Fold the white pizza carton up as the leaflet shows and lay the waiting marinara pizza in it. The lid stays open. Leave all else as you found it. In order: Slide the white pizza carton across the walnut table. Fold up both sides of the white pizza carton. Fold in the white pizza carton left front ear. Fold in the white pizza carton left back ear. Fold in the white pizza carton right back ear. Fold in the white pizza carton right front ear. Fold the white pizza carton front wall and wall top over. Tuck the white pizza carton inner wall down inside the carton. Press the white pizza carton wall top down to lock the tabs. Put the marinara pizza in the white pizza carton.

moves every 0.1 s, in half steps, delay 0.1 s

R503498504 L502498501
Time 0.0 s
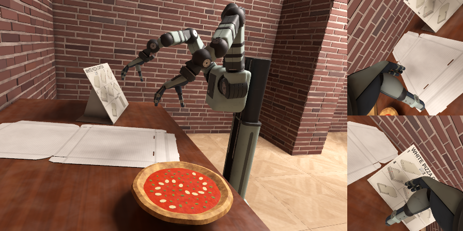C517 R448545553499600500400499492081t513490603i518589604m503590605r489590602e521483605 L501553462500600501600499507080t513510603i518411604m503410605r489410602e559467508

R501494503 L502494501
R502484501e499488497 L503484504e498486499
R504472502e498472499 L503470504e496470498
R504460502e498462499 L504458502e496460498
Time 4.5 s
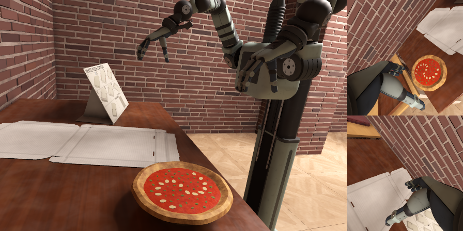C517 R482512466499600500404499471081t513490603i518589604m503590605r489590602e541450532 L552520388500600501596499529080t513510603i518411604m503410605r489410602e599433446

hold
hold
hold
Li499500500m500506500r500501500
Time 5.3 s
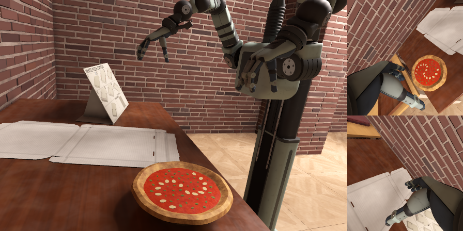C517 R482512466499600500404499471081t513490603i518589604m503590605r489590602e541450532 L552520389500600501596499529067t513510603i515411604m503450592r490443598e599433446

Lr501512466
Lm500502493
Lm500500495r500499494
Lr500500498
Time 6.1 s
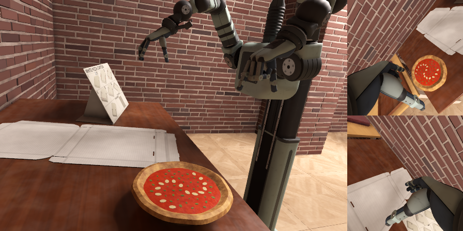C517 R482512466499600500404499471077t513490603i516589604m503570603r490579603e541450532 L552519389500600501596499529060t513511603i513412604m505463563r491466556e599433446

Rm502477467r502465456
Rr501488466
Rm500498493r501499488
Rm500499495r500500495
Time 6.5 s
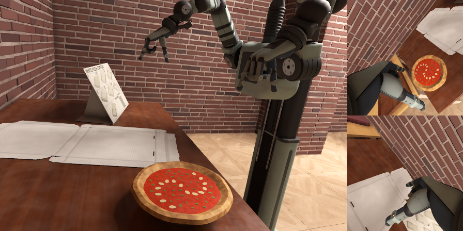C517 R482512466499600500404499471061t513489603i513589604m505537566r491533558e541450532 L552520389500600501596499529060t513511603i513412604m505463563r491466556e599433446

R502504505 L498502508500502500500
R501528512500496500500 L476522528500508500500e452510504
R497556519499490502500 L450542550499516502500e409522512
R492570523499488502500 L437552562499520502500e398534516
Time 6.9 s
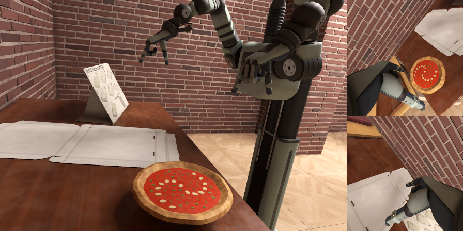C517 R482516467499600500405499468060t513489603i513589604m505536562r491533556e540450533 L549523393500600501597500524060t513511603i513412604m505463563r491466556e595434446

R492572523498490499500 L436554563499520502500e419534511
R496570520498490499500 L442554562501518503500e443528505
R500566521499488502500 L445552559501518503500e451528503
R500566521499488502500 L445550559499520502500e452530504
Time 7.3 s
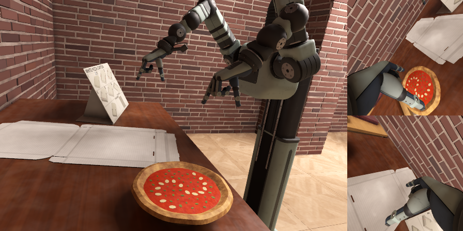C517 R479532472499600499408498460060t513489603i513589604m505536562r491533556e533454538 L534535406499600501600501510060t513511603i513412604m505463563r491466556e577440449

R498568521499490502500 L443550560499520502500e457528500
R495570522499490502500 L440552561501520503500
R495568522499490502500 L438552560501520503500
R496568520499490502500 L440552561499518502500
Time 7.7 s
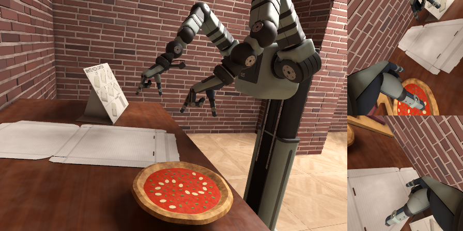C517 R478548476497600498412497453060t513489603i513589604m505536562r491533556e526460541 L521547419498600501600502494060t513511603i513412604m505463563r491466556e567447450

R496568520499488502500 L442552562499518502500
R498568521499488502500 L442552562499520502500e460544503
R498568521499490502500 L443552560501520503500e465542493
R496568520498490499500 L441552559501518503500e464544494
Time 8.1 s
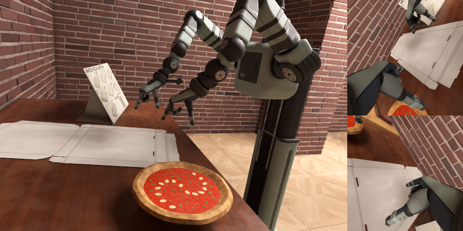C517 R477563480496600498416496446060t513489603i513589604m505536562r491533556e520468543 L507560432498600501598502480060t513511603i513412604m505463563r491466556e558456452

R497568519498490499500 L441552559499518502500e467546489
R497568519499490502500 L443552560499520502500e467550494
R497566519499490502500 L444550558500520504500
R499560515499492502500 L441550559500518504500
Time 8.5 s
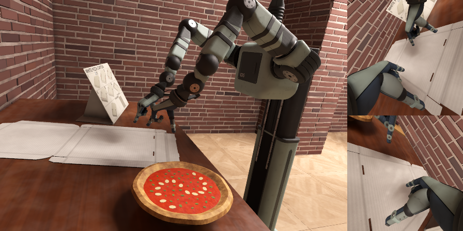C517 R475579484496600497421495439060t513489603i513589604m505536562r491533556e514478544 L493572445497600502594504465060t513511603i513412604m505463563r491466556e550465451

R499556511499494502500 L441552559499518502500
R501554507 L447554556499518502500e471570498
R501548503 L454556548501516503500
R503534499 L470560529501510503500
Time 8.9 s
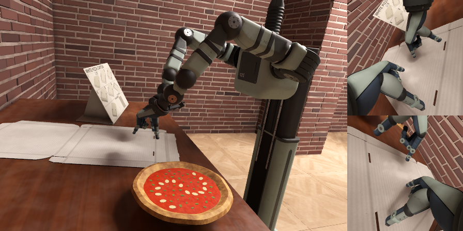C517 R475592486496600497423495436060t513489603i513589604m505536562r491533556e511488544 L480584457496600502588505453060t513511603i513412604m505463563r491466556e543480453

R503520499 L488562514
R503512499 L499546506500502500500
R504512502 L502528501
R504514502 L503520499
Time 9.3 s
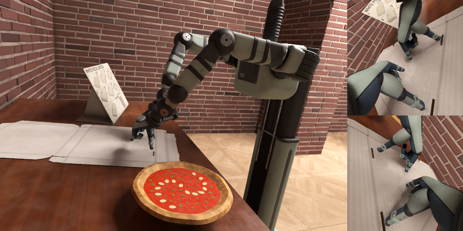C517 R475597486496600497423495437060t513489603i513589604m505536562r491533556e511493543 L477595460496600503586505449060t513511603i513412604m505463563r491466556e540493452

R502512501 L503520499
R502508501 L502512501
hold
Rt500502501
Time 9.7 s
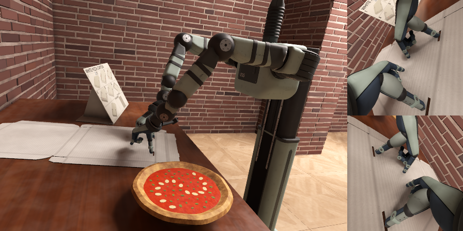C517 R474598486496600497423495437062t512488603i513589604m505536562r491533556e511494542 L477599460496600503586505449060t513511603i513412604m505463563r491466556e540497451

hold
Rt500503501
Rt501504501
L503498499
Rt501504502
R504506502t501505502 L502498501
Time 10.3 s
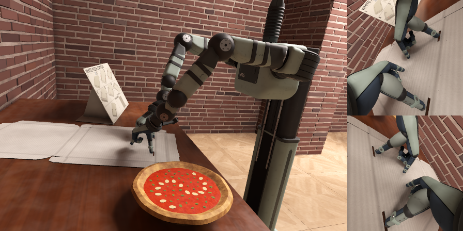C517 R475598486496600497423495437062t512488602i513589604m505536562r491533556e511494542 L477599460496600502586505449060t513511603i513412604m505463563r491466556e540497451

hold
Rt501505502
Rt501506502
L502500501
L500504500
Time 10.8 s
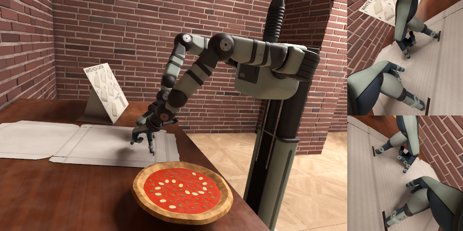C517 R475598486496600497423495437062t512488603i513589604m505536562r491533556e511494542 L478599460496600503586505449060t513511603i513412604m505463563r491466556e540496451

Rt501506502 L500506500
L503504499
hold
Rt501506502
hold
L503506499t500499500
L503508499
Rt501507502 L503510499t500498501
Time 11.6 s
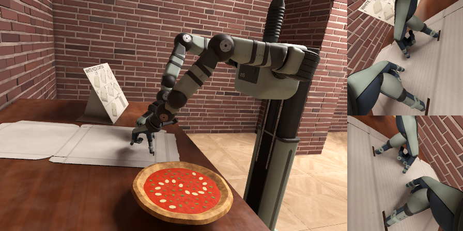C517 R475598486496600497423495437061t513489603i513589604m505536562r491533556e511494542 L477600460496600502586505449061t513512603i513412604m505463563r491466556e539497451

hold
hold
Lt500497501
Lt501496501
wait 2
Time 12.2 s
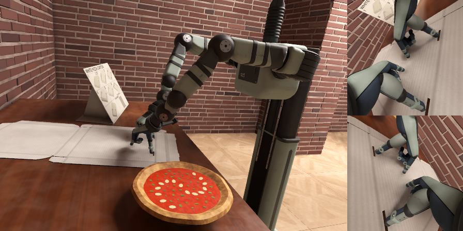C517 R475598486496600497423495437061t513489603i513589604m505536562r491533556e511494542 L477600460496600502586504449061t513512603i513412604m505463563r491466556e539498451

hold
Lt500495502
hold
hold
Lt500495501
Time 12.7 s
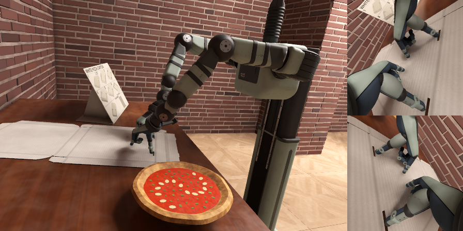C517 R475598486496600497423495437061t512489603i513589604m505536562r491533556e511494542 L477600460496600502586504449061t513511603i513412604m505463563r491466556e539498451

hold
Lt500495501
Lt500494501
R504510500t502507502 L508508502
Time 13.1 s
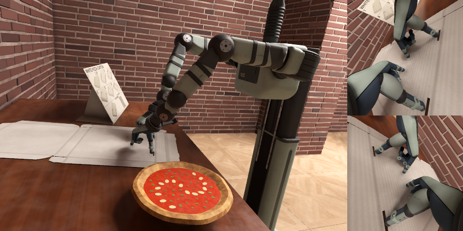C517 R475598486496600497423495436061t512489603i513589604m505536562r491533556e511494542 L477600460497600502586504449061t513511603i513412604m505463563r491466556e539497451

R508512502 L514508503
R515512506499498502500 L518508505t501495501
R523512508 L524510506501498503500t503497500
R536514513498496499500 L538510509501496503500t505500500
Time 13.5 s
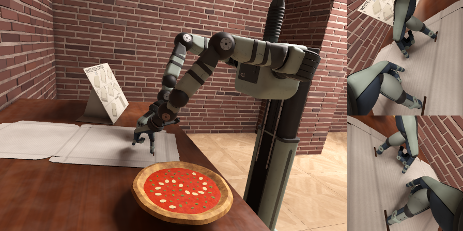C517 R476598486496600497423495436057t510493604i513589604m505536562r491533556e511494542 L480599461496600501586504450055t509506603i513412604m505463563r491466556e540496452

R549514515498494499500t505501501 L553510515502494501500t507500500e503484490
R557514517499494502500t507499500 L559510516504494502500t509502500
R557514517499494502500t508497500 L560510514504494502500t510501500e503488490
R555514516497494501500t508496499e495508513 L560512514503494499500t510501500e503490486
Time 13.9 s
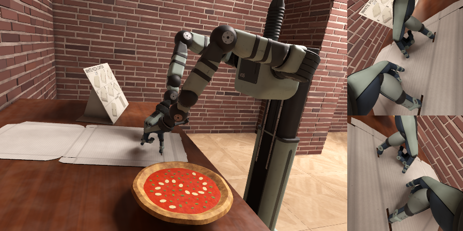C517 R485598489496600498426496433055t509495604i513589604m505536562r491533556e511491543 L489599463495600501588505453055t509505603i513412604m505463563r491466556e540490452

R553514515497496501500t509496499e495510513 L559512514503494499500t510501500e502494483
R553512515497496501500 L558512515502494501500t510501500
R556512514497494501500t508498499 L559512516502494501500
R556510514497494501500 L560510514502494501500t508501500
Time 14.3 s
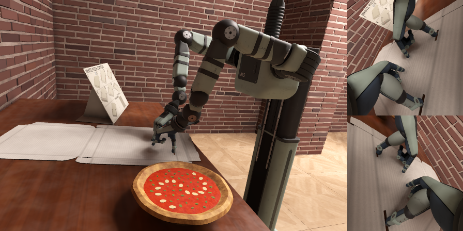C517 R495598492497600497429496430061t512488603i513589604m505536562r491533556e510490545 L501600466495600501590505457055t513506603i513412604m505463563r491466556e541486451

R556510514497494501500t507502500 L559510516504494502500
R554510513497494501500t508502500 L559510516504494502500
R554508513497496501500t506503500 L559510516502494501500e500510484
R552506512497496501500t506505501 L559510516502494501500e500514470
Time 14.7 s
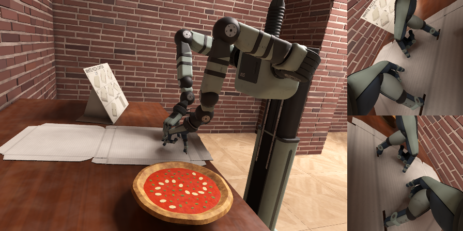C517 R506599495497600497432496427063t515487601i513589604m505536562r491533556e511490546 L512600469495600501592505461055t514506603i513412604m505463563r491466556e542484452

R552506512499496502500t504506502 L559510516502494501500t506501500e498516478
R552504512499496502500t505506502 L559508516502494501500e497516494
R552500512497494501500t503506502 L559506516502494501500t506501500
R551500511497494501500t504505501 L559504516502494501500
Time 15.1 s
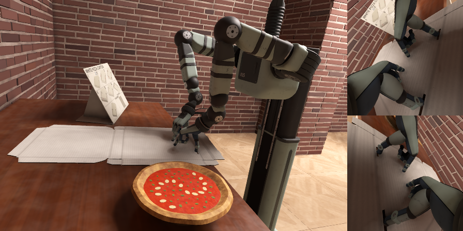C517 R517599498497600497435496424062t516488602i513589604m505536562r491533556e510490545 L524599472496600501593504464055t514506603i513412604m505463563r491466556e542484449

R551500511497496501500t501504501 L557504517502494501500
R544500508499496502500t499504501 L549506515503494504500t505501500
R534500505t501503500 L539502512
R521484502 L524488506t504500500
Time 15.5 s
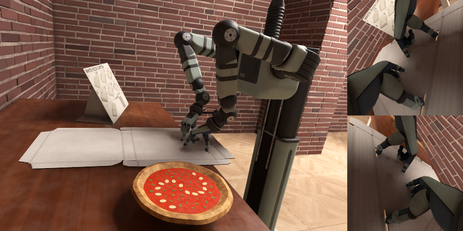C517 R526599500497600497438495422059t514491602i513589604m505536562r491533556e510492544 L534599475495600501595505468056t515506603i513412604m505463563r491466556e542486449

R511466501t501502500 L510470503t502500500
R502472501t500498501 L504472502t498501501
R502488501t498496501 L502488501500498500500t495503501
R502498501500498500500t498497501 Lt495503500
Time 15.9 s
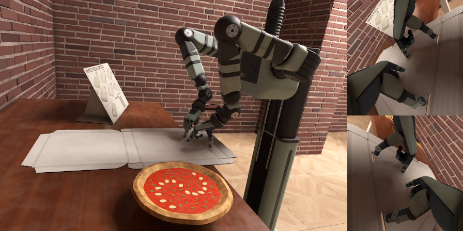C517 R527594500496600496438495422058t515492603i513589604m505536562r491533556e511488544 L536595475495600502595506468057t517508603i513412604m505463563r491466556e543483449

Rt500498500
Rt499500500
Rt499500500 Lt499501500
hold
R504498500
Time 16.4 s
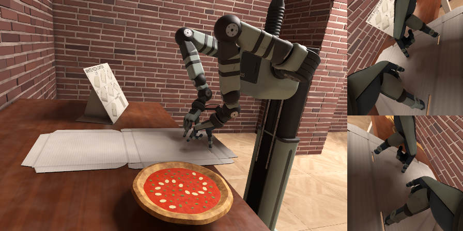C517 R527594500496600496438495421060t514489603i513589604m505536562r491533556e511488545 L536595475495600502595505469060t513510603i513412604m505463563r491466556e543482450

R505498498
L502500501
hold
hold
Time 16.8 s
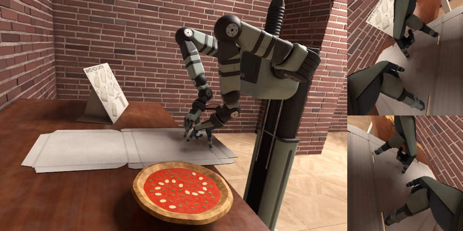C517 R528594500496600496438495421060t513490603i513589604m505536562r491533556e511488544 L536595475495600502595505469060t512511603i513412604m505463563r491466556e543483450

R500500521496492500500t500503501i500492502 L512500486503508504500t500497501i500503501
R497498539492484502500t500506501i500489497 L519498469503516506500t500494501i500507500
R490496544490482506500t500508500i500487493 L518496462504518509500t500491500i500509496
R490496547490482506500t499510495i500490488 L519498460505518512500t500490495i500510491
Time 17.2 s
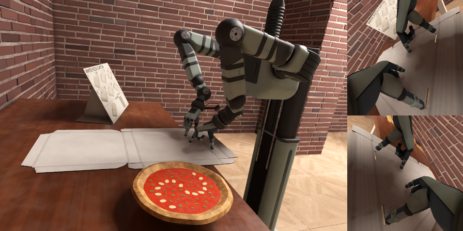C517 R528594503497600494442493419057t513491604i513584605m505536562r491533556e509491555 L538595473494600503594507465058t513509604i513414605m505463563r491466556e543487440

R492496548489482508500t499511489i500497494 L522498460505518512500t500489490i500509488
R492496548489480508500t500510487i500497494 L523498458505518512500t500490488i499503494
R489498549488480505500t500508497i500495498 L521498457505518512500t500496494i500503495
R489500551488482505500t500497502i500500499 L522500455508518511500t500497495i500502497
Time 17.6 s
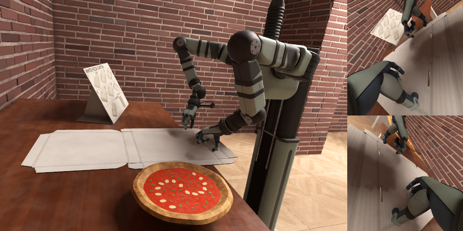C517 R525593513493599486454485413036t513505597i513572595m505536562r491533556e510497577 L541594464486599508587516454036t513495598i513429595m505463563r491466556e551496419

R488500555488482505500t500500498i500500499 L521502452508518511500t500497501i501504499m500500499r500500499
R490502556488482505500t500504498i501496499m500500499r500500499 L523504449506518510500t500500499i500500499m500500499r501500500e538504455
R489510553488484505500t500499499i500500499m500501500r500501500 L521510452507516508500t500500498m499500500e545512454
R490518547486484504500t500500497i500501499 L517518459509514509500m500500501e543522458
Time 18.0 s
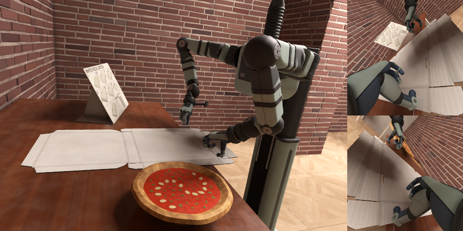C517 R522593526492597475469474408031t513509594i513569592m505536562r491533555e515497592 L546594453479596516577527442030t513490593i513431592m505463562r492466555e560498408

R495526529489488503500m500500501 L513528475507510508500t500500499e525536475
R501534512492494502500 L505534491505506507500r499500500
R503540504493496501500r500499500 L501538498504504505500
R504538497493496501500 L500536504504504505500e514542491
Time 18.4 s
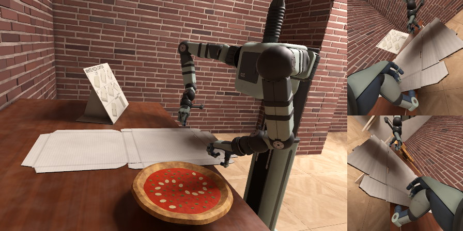C517 R520599533492594467478466408032t513509591i513570591m505537563r491534556e517503597 L548600447474594523570535438031t513491591i513430591m505463563r492466555e566506401

R510522478495498502500 L496522525e513530493
R516506458499500502500 L492506541e494514506
R514498466510500499500 L494500533493500492500e477488517
R505494487519500494500 L496498516485500485500
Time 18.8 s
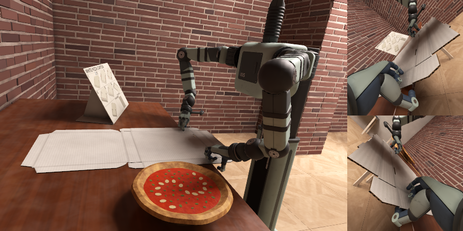C517 R522604528492593464480463409032t513509591i513570591m505536563r491533556e516511594 L547605452472593525568538437031t513491591i513431591m505463563r491466555e568512401

R500492496523500494500 L498496504483500482500
R500492496525500495500t500501500 L500496500483500482500
R500492496528500495500 L499494502479500480500i500499502
R502490496531500494500 L500494504477500476500
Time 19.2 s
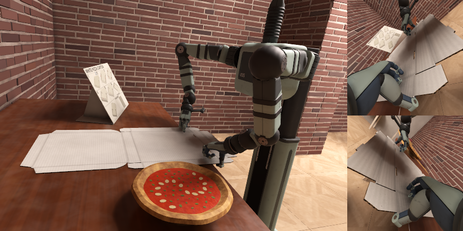C517 R522603527495598479479478405032t513508591i513570591m505536563r491533556e512503587 L546604453483597515572522434031t513491591i513431590m505463563r491466555e561503406

R503488495533500493500 L500492504478500474500
R503488495534500491500 L499492506478500474500i499498503
R504490493533500493500i499500502 L500492509477498476500t499498499
R506490489531500494500i499501503 L501490512476500478500i499496504
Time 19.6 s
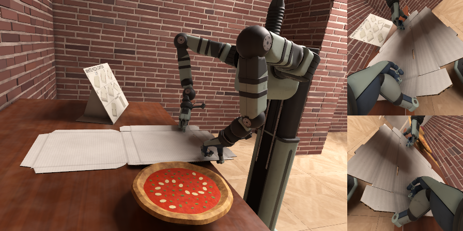C517 R522602527500600500479500402032t513508592i513569590m505536563r491533556e510491574 L546603453500600501573500432031t514492592i513433590m505463563r491466555e553491417

R507490488531500494500 L500490513478500477500t498498498
R507488488528500495500t500502498 L499492515480500478500i499494504
R508486481521500495500i499504503 L496490520484500484500t499498498i499493503
R508484473513500498500t500503498 L492486527i499492503
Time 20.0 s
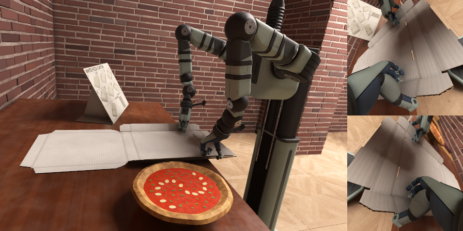C517 R523600526504598520479520404031t512508592i513567591m505536563r491533556e511482558 L546601455515598487572480434030t513492591i513434591m505463563r491466555e547481434

R497486467i499506502 L478488529496502495500i498491503
R482490465t503503497 L464492524i499492502
R463492468501502498500t505504497 L447492514t503497498i499494501
R449494468i500499499 L435494510t504497498i500496501
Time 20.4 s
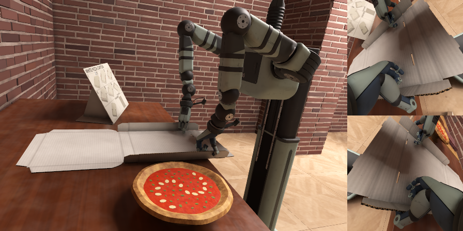C517 R522599521505597525479525405034t509508592i512571593m505536563r491533556e513479551 L542599458518597482571475434033t509492591i512429594m505463563r491466555e546478443

R453496470500502500500t505503497i500498498 L438496510t504495499i501504500m500500499r500500499
R461496472t505503497 L449496511t503493499i501508499m500500497r500500498
R481496472t505503497i500499499 L467498519500502500500t503491498i501510498r500500497
R500500470t505503497 L483502527t504491498m500500497
